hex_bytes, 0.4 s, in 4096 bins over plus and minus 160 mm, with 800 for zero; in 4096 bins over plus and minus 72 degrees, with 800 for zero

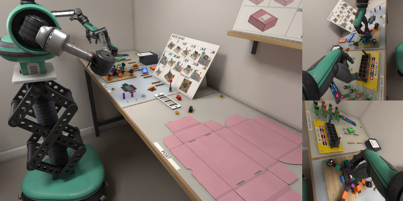R -280 392 1316, -2 100 -1, 28 2 96, 3, tips 15 37 124, 24 55 125, 6 54 126, -10 42 58, -21 41 52. L -434 309 1525, 0 100 0, -92 0 38, 21, tips 15 -22 125, 15 -72 126, 6 -43 74, -10 -40 66, -22 -39 60. Base. Camera 494, 0 47 88, 100 1 0

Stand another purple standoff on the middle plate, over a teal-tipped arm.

8028038EB7FC7FB800FFF800800800800800800800800800800800800800800800800800800800800800C6C800800800800800800800800800800800800800800800800800800
